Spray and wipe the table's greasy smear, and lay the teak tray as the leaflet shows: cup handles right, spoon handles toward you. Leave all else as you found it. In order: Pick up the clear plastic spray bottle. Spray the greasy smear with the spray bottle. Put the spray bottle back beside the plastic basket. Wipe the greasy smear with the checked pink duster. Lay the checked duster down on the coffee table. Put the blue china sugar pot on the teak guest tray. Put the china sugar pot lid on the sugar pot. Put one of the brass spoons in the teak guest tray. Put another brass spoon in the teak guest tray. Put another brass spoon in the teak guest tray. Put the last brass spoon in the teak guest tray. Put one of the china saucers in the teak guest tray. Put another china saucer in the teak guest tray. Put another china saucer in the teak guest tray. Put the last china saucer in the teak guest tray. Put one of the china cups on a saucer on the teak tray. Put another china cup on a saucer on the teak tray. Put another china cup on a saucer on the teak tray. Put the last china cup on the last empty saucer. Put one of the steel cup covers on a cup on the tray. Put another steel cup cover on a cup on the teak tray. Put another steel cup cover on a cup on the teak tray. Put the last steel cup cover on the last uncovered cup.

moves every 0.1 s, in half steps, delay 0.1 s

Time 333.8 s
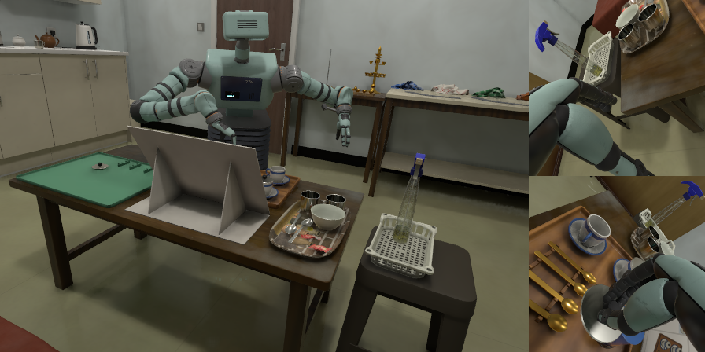C520 R475593551500600500592501460008t513529604i518548605m504550605e384565578 L588584583500600500490500599081t513511603i518411604m503411605e603554677

R610496506
R610496504
R608496506
R606496508
R592500507
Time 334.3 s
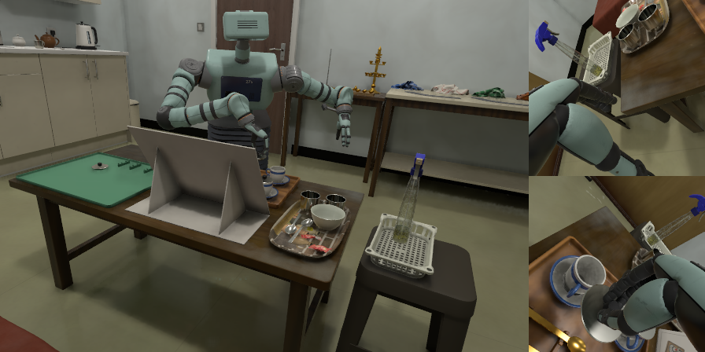C520 R505592552499600501592501460008t513529604i518548605m504550605e413567570 L588584583500600500490500599081t513511603i518411604m503411605e603554677

R572504505
R548512503
R524520502
R508518503
Rt501513495i499493497
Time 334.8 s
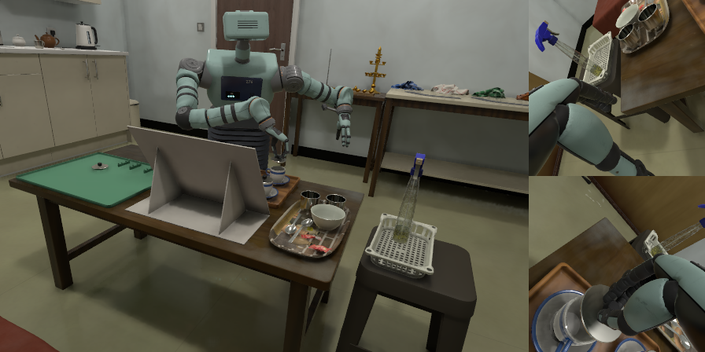C520 R522596552500600500592500460008t513529604i518548605m504550605e429567571 L588584583500600500490500599081t513511603i518411604m503411605e603554677

Rt501510497i499495498
hold
Rm500494498
Ri499494498
hold
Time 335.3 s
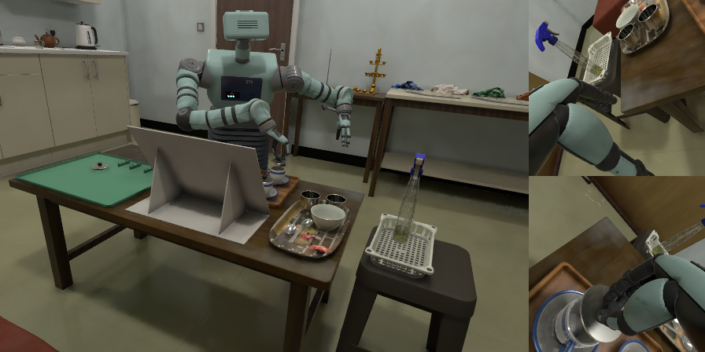C520 R522597552500600500592500460008t513529604i518549605m504550605e429568571 L588584583500600500490500599081t513511603i518411604m503411605e603554677

hold
hold
R494510502498500498500
R492522503494500496500
R494524504
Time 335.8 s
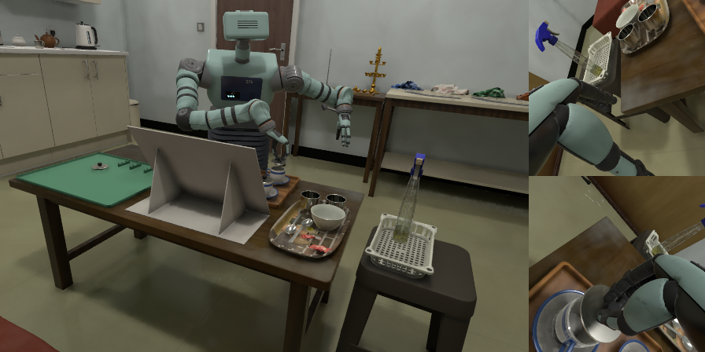C520 R522598552501600499592499460008t513528604i518549605m503550605e428569572 L588584583500600500490500599081t513511603i518411604m503411605e603554677

R498520502
R500514502
R498510502
R498504502
hold
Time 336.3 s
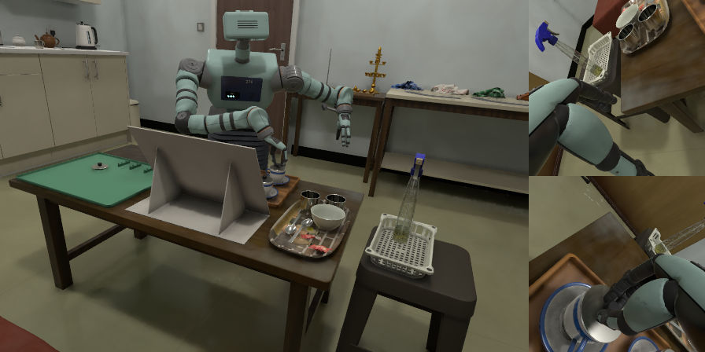C520 R521604552502600498592497460008t514528604i518549605m503549605e427572574 L588584583500600500490500599081t513511603i518411604m503411605e603554677

hold
Rt500506499i500497499m500497499
Rt501500500i500499500m500499500
Rt500499500i500501500m500501500
Rt500498500i500502500m500502500
Rt500498500i500502500m500503500
Rt500497500i500503500m500503500
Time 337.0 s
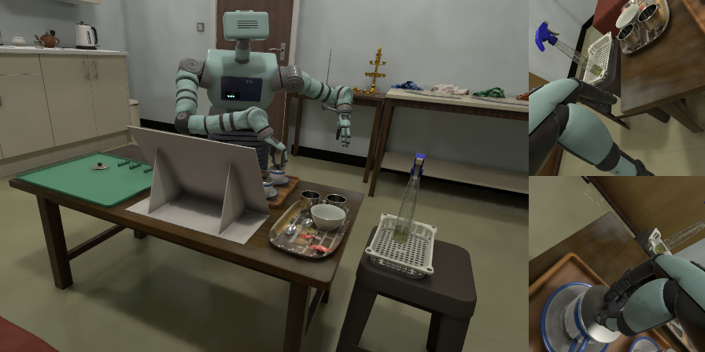C520 R521604552502600498592497460012t514527605i518551605m503551606e427572574 L588584583500600500490500599081t513511603i518411604m503411605e603554677

Rt499491500i500508500m500508500
Rt499488499i500510500m500509499
Rt499488499
hold
Rt500500501
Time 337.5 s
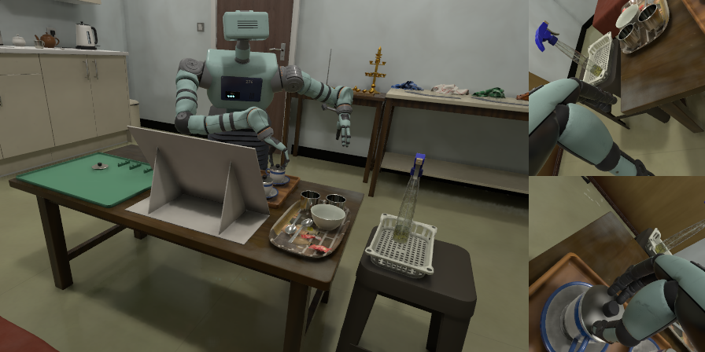C520 R521604552502600498592497460034t513514604i518561605m503561605e427572574 L588584583500600500490500599081t513511603i518411604m503411605e603554677

Rt500503501
R498486502
R498468502t500503500
R490456501
R474458502
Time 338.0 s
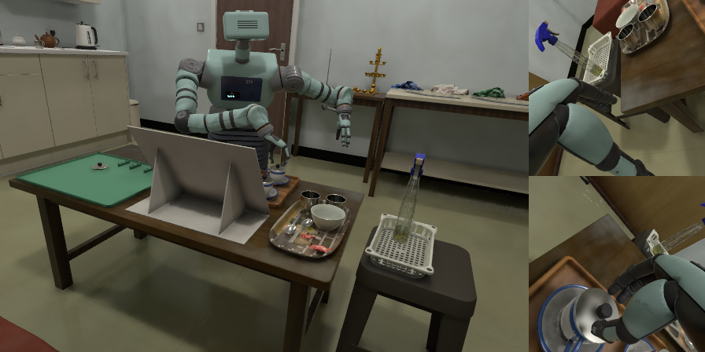C520 R521600553502600497592497460033t513516605i518562605m503562605e427571573 L588584583500600500490500599081t513511603i518411604m503411605e603554677

R452470505
R427484507
R407494507
R395498509502500502500
R391498508
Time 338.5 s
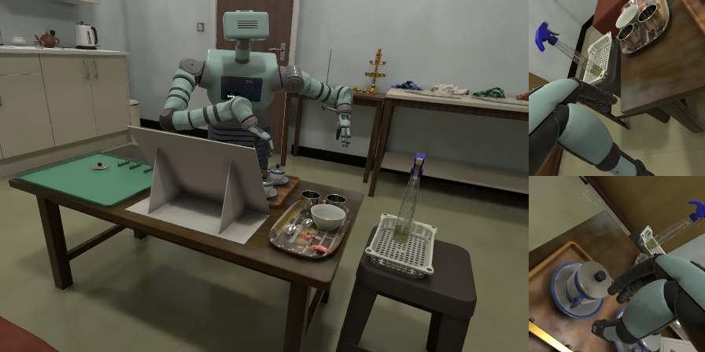C520 R503595554502600497592497460032t513517605i518562605m503562605e412570572 L588584583500600500490500599081t513511603i518411604m503411605e603554677

R391498508
R389498508
R389500508e399488541
R391500508e400482549
R389498508e402470553
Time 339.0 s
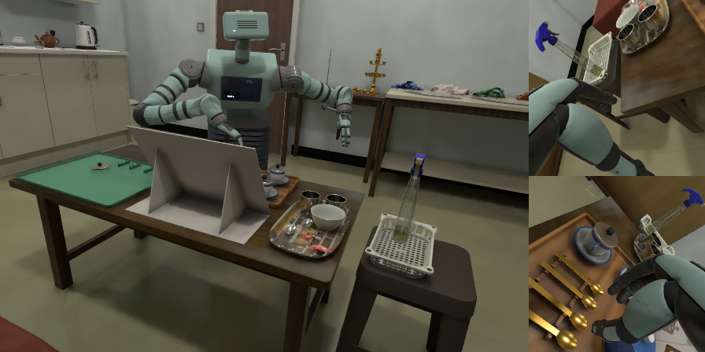C520 R473595556502600497592497460032t513517605i518562605m503562605e384568580 L588584583500600500490500599081t513511603i518411604m503411605e603554677

R389498508
R391500508502500502500
R391498508
R389498508
R389498508e434426576
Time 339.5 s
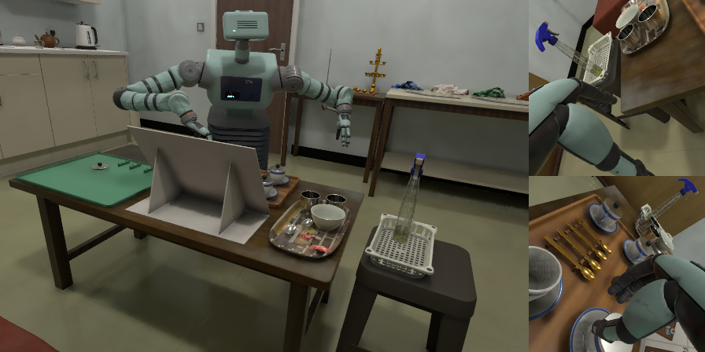C520 R444595559501600498592498460032t513517605i518562605m503562605e358556598 L588584583500600500490500599081t513511603i518411604m503411605e603554677

R389500508e447422574
R389500508
R389500508502500502500
R391498508e480430557
R391498508e483482565
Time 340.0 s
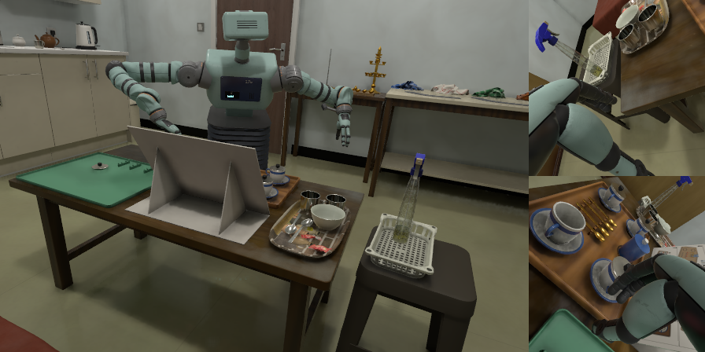C520 R414595561501600499592499460032t513517605i518562605m503562605e344531618 L588584583500600500490500599081t513511603i518411604m503411605e603554677

R389498508e485520571
R387498510
R389498510
R389498508
R389498508
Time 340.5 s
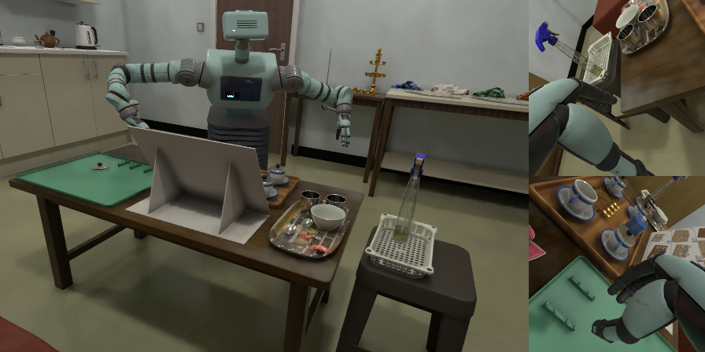C520 R384595563501600499592498460032t513517605i518562605m503562605e341535637 L588584583500600500490500599081t513511603i518411604m503411605e603554677

R389500510
R391500510502500502500
R391498510
R395502509
R403508509
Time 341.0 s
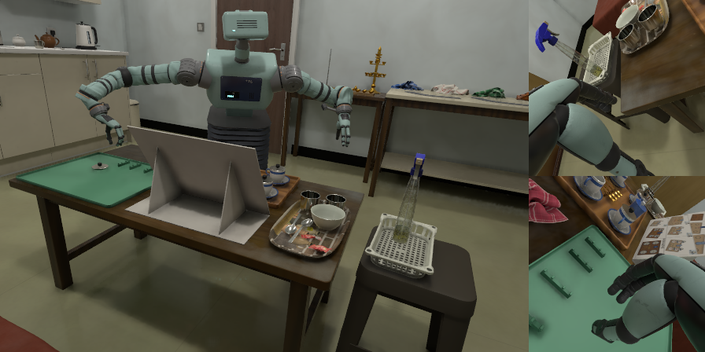C520 R355595565501600499592498461032t513517605i518562605m503562605e341538643 L588584583500600500490500599081t513511603i518411604m503411605e603554677

R421522508
R445542506e502516474
R468548504e504520478
R486538503e505524488
R498524504
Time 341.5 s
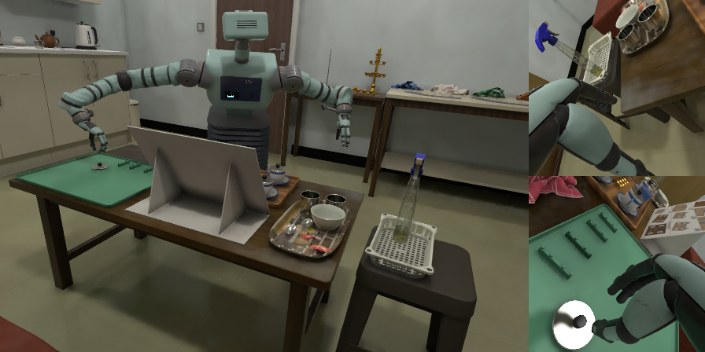C520 R339605566501600499592499460032t513517605i518562605m503562605e342542639 L588584583500600500490500599081t513511603i518411604m503411605e603554677

hold
R500500502
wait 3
R502496502
hold
R502496502
hold
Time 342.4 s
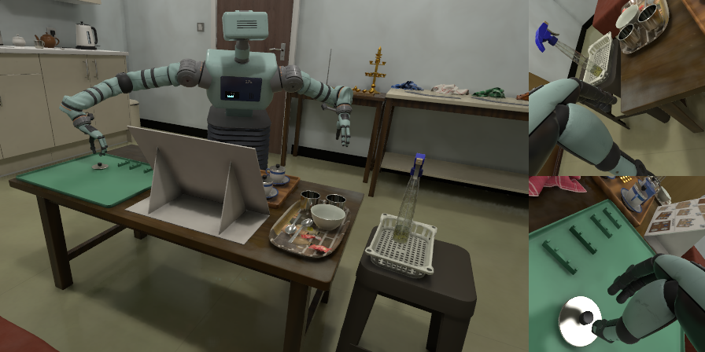C520 R339607567501600499592499460032t513517605i518562605m503562605e342545638 L588584583500600500490500599081t513511603i518411604m503411605e603554677

hold
R502514502
R502532502
R500540502
R500540502
R502532502
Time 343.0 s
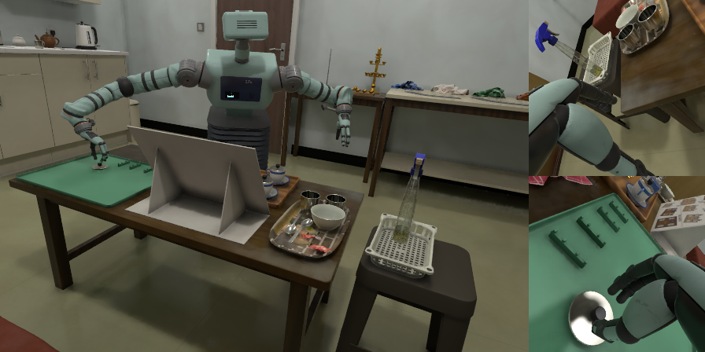C520 R339615567501600500592499460032t513517605i518562605m503562605e343549638 L588584583500600500490500599081t513511603i518411604m503411605e603554677

R502520500500500502500
hold
R500500502
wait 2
Rt500503500i499497500m500498500
Rt500505500i499495500m500496500
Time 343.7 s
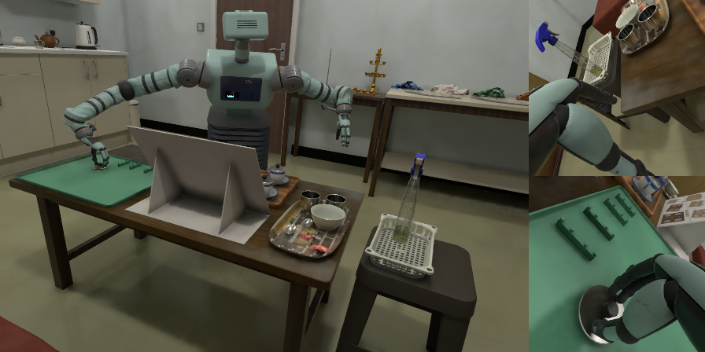C520 R339619567500600500592500460032t513517605i518562605m503562605e344552636 L588584583500600500490500599081t513511603i518411604m503411605e603554677

Rt500505500i500495500m500496500
Rt500505500i500495500m500496500
Rt500505500i500495500m500496500
Rt500505500i500495500m500496500
Rt500505500i500495500m500496500
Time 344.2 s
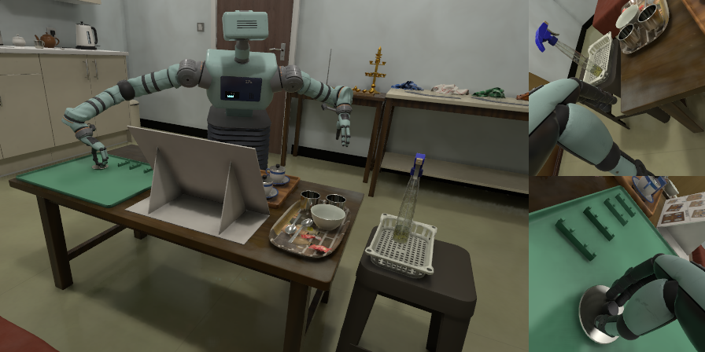C520 R339619567500600500592500460020t513523605i518555605m503556605e344552636 L588584583500600500490500599081t513511603i518411604m503411605e603554677

Rt500505500i500495500m500496500
Rt500505500i500495500m500496500
Rt500501499i500499499m500496500
Rt500500499i500500499m500495500
Rt500504499i500497499m501500500
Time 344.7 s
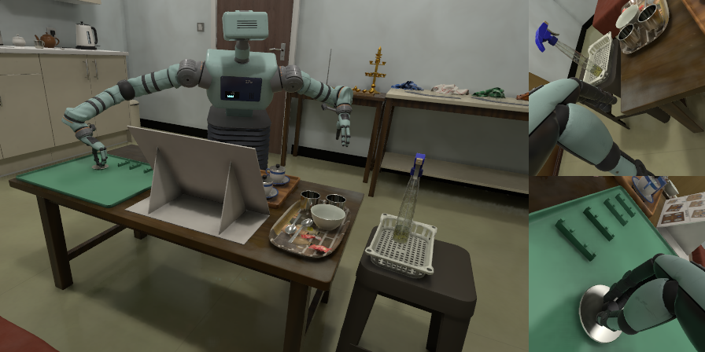C520 R339619567500600500592500460011t513527605i518550606m503551605e344552636 L588584583500600500490500599081t513511603i518411604m503411605e603554677

Rt501511497i500493498m501500499
Rt501516495i499490497m500498498
R500492502t501514496m500496498
R500474502
R502454502
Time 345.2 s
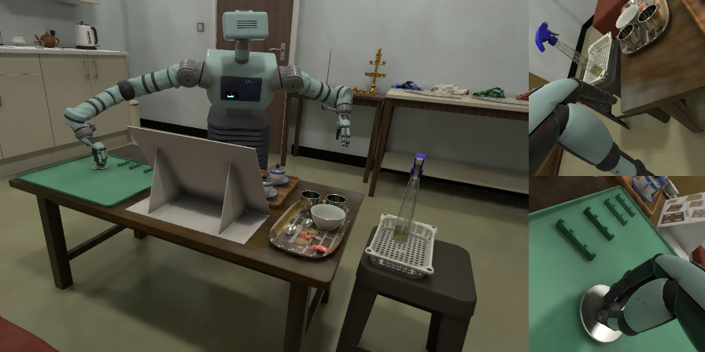C520 R339619567500600500592500460009t512529604i518549605m503551605e344552637 L588584583500600500490500599081t513511603i518411604m503411605e603554677

R506430502
R514416501500498500500
R532424504500492500500t502515495i500490496m500495498
R554442508500486498500t502516495i500489496
R578464510500480498500t502517494i499488496m500494498e496474504
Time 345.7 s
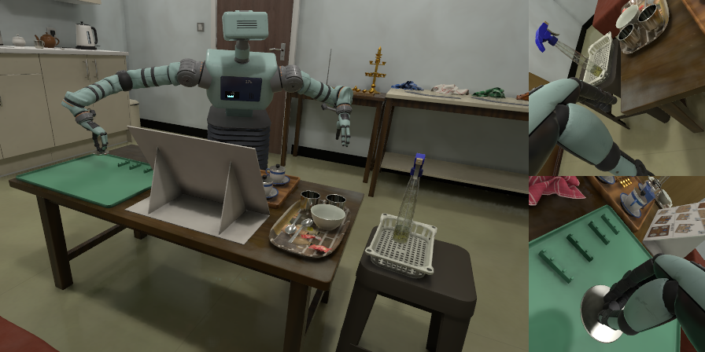C520 R343602567499600499593500463008t512529605i518549605m503550605e341541641 L588584583500600500490500599081t513511603i518411604m503411605e603554677

R597482511502474498500
R609492512502472498500m501493497
R611496512500472498500
R611496514498472498500
R609496514500470498500
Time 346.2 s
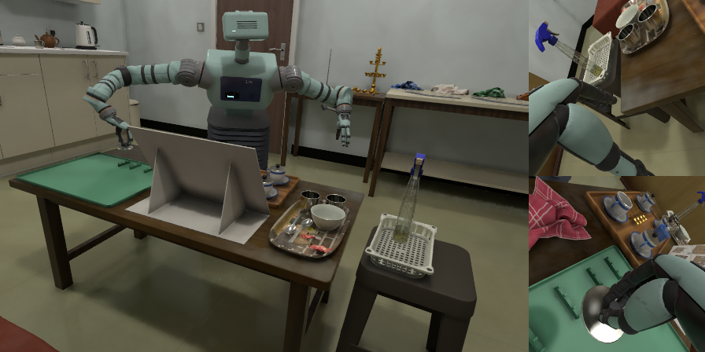C520 R369597569499600500599501485007t512530604i518548605m503551605e341537641 L588584583500600500490500599081t513511603i518411604m503411605e603554677

R611496514500470498500
R611498512500472498500
R611496512500472498500
R609496512498472498500
R609496514498472498500
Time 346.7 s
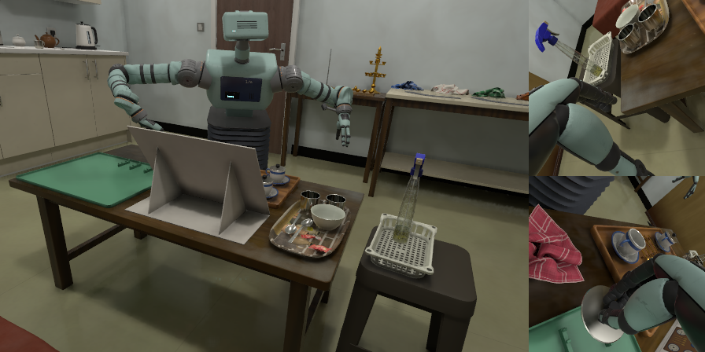C520 R399597572499600500599501512007t512530604i518548605m503551605e342535628 L588584583500600500490500599081t513511603i518411604m503411605e603554677

R609494514500472498500
R609494512500472498500
R612496510498472496500
R612496510498472496500
R609496512500472498500
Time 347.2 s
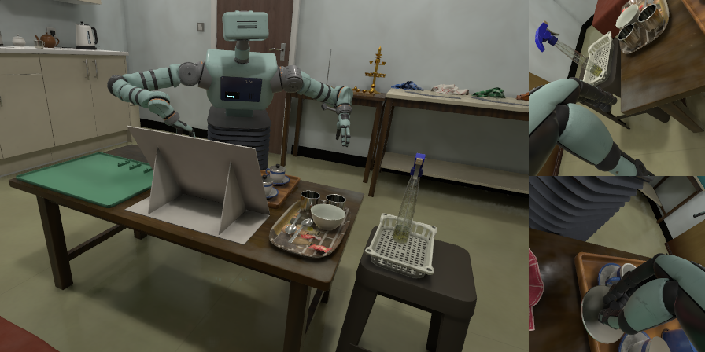C520 R429597575499600500593501538007t512530604i518548605m503551605e350547606 L588584583500600500490500599081t513511603i518411604m503411605e603554677

R601496511500474500500
R589496510498476498500
R566496509498482498500
R542496505500490498500
R520496503500496498500
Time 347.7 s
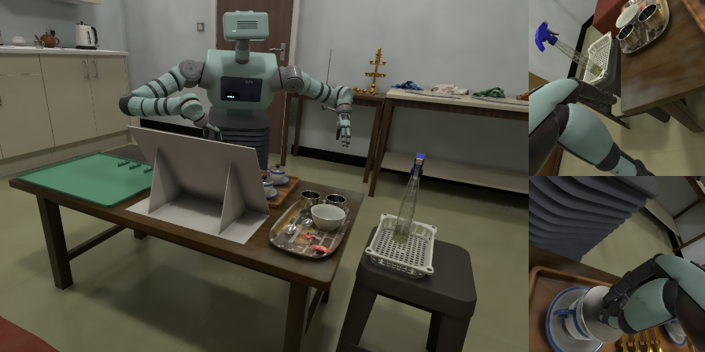C520 R454597577499600500582501558007t512530604i518548605m503551605e369560586 L588584583500600500490500599081t513511603i518411604m503411605e603554677

hold
Rt503516494m501493496
hold
hold
hold
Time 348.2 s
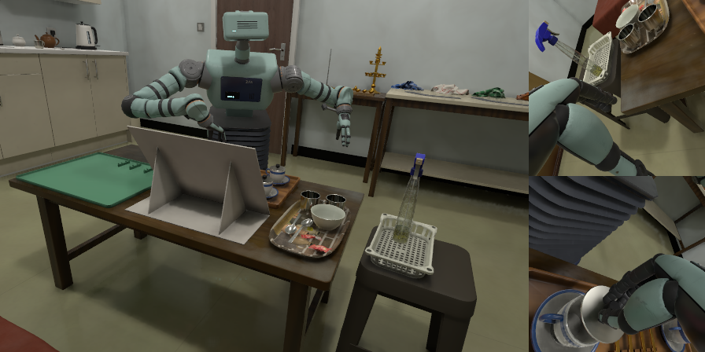C520 R457597578500600500580500559007t513530605i518548605m503550605e371561585 L588584583500600500490500599081t513511603i518411604m503411605e603554677

hold
R496498500
hold
hold
hold
R496508502504500500500
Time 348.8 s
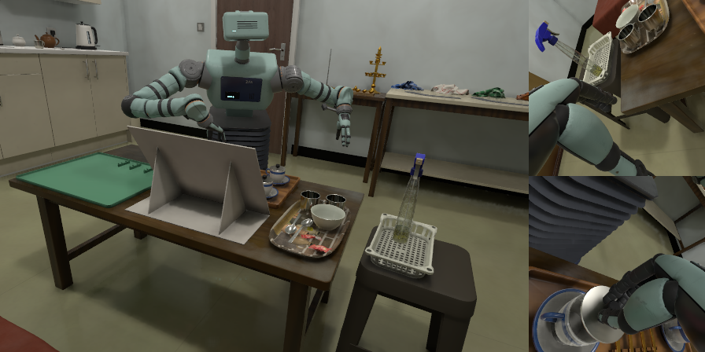C520 R456597577500600500580500559007t513530605i518548605m503550604e371561585 L588584583500600500490500599081t513511603i518411604m503411605e603554677

R494520502506500498500e503520512
R496524502504500498500
R498522504
R498518504
R500512502
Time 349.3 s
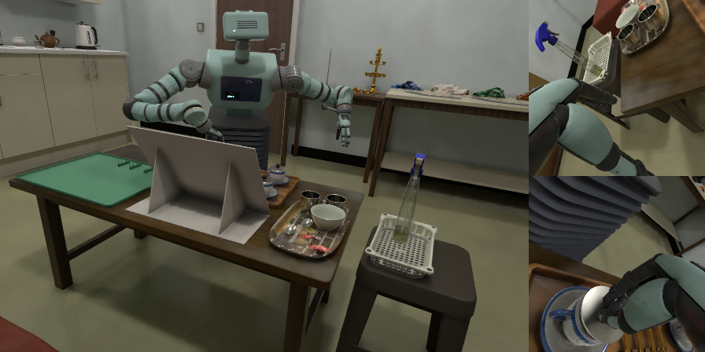C520 R456603578501600503580497559007t513530605i518548605m503550604e371565587 L588584583500600500490500599081t513511603i518411604m503411605e603554677

R500504500
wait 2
Rt502512496i499492497m500495498
Rt501504499i500497499m500498499
Rt500499500i500501500m500501500
Rt500499500i500501500
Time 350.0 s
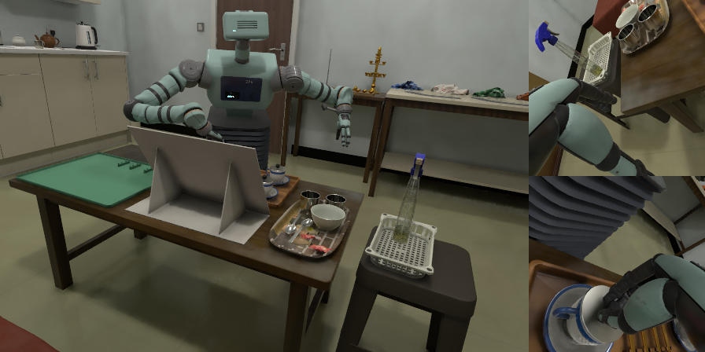C520 R456604578501600503580498559009t513529605i518549606m503551605e371566588 L588584583500600500490500599081t513511603i518411604m503411605e603554677

Rt500498500i500502500m500502500
Rt500498500i500502500m500502500
Rt500494500i500507500m500506500
Rt500487500i499513499m501511500
Rt500479499i500516499m501515500
Rt500477498i500514499m500513500
Rt500481498i500508500
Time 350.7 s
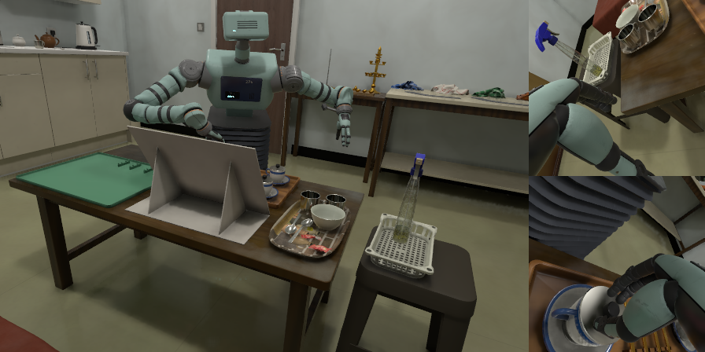C520 R456604578501600503581498559033t513517604i518562605m503563605e371566588 L588584583500600500490500599081t513511603i518411604m503411605e603554677

Rt500492499m500502500
R500494502t500503501
R500478502t500507501
R498456502t500507501
R492440501500504500500
